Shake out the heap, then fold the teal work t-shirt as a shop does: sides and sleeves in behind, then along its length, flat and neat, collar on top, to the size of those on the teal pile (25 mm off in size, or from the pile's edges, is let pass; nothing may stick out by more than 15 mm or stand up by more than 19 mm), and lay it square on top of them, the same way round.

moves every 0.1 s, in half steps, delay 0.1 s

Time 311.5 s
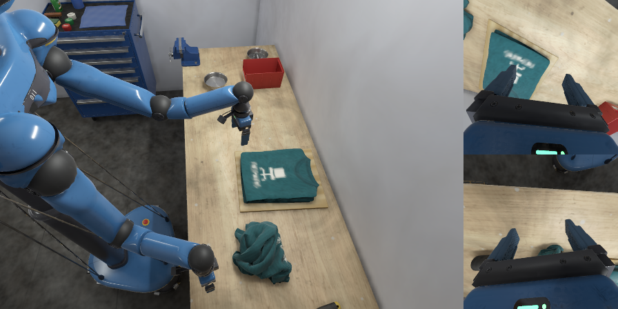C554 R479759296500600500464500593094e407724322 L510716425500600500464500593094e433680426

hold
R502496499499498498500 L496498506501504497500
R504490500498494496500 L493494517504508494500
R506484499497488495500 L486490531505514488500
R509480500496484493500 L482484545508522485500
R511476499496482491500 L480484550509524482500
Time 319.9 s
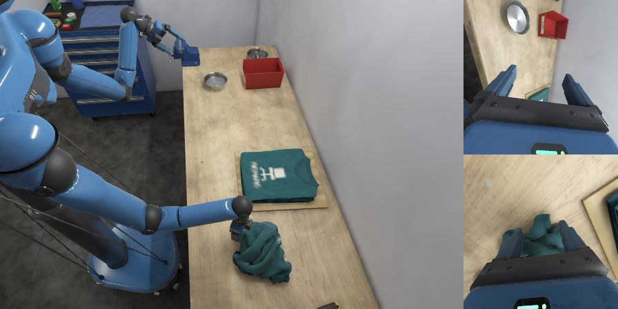C554 R510767340500600500538500592073e431717331 L434684538571567521569428497094e374707479

R500508500
R500510500
R500512500
R500512500
R500510500
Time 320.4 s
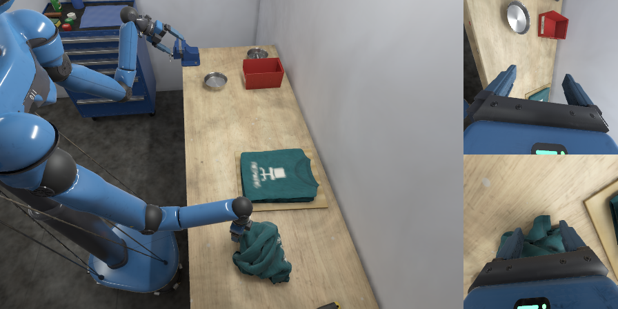C554 R510770340500600500538500592073e431717331 L434684538571567521569428497094e374707479

R500510500
R500510500
R502510499
R502510499
R500510500
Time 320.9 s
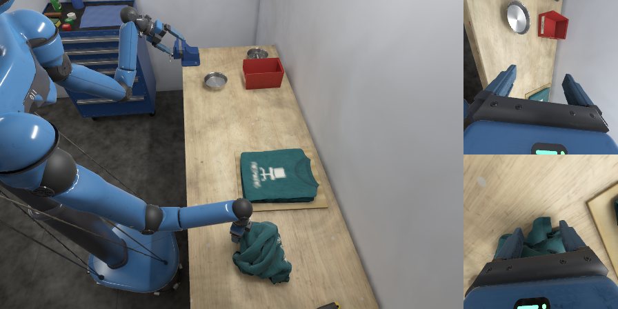C554 R510773340500600500538500592073e431717331 L434684538571567521569428497094e374707479

R500510500500500500497
R500512500
R500510500
R500510500
R500510500
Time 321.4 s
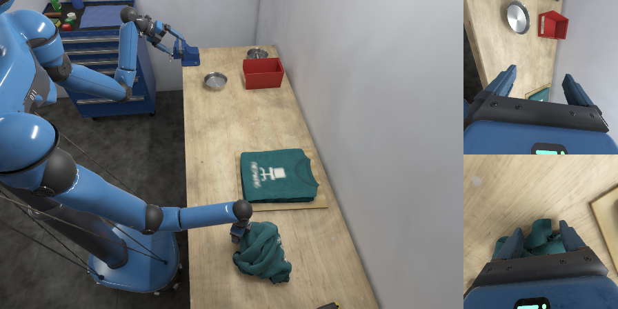C554 R511776340500600500538500592070e431717331 L434684538571567521569428497094e374707479

R500510500
R502510499
R500510500
R500510500
R500512500
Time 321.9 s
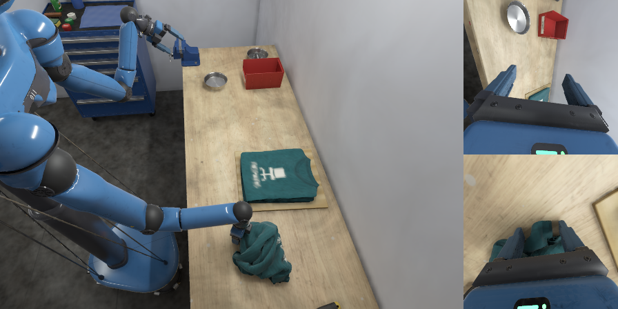C554 R511779340500600500538500592070e431717331 L434684538571567521569428497094e374707479

R502510499
R500510500
R500512500
R500500500
hold
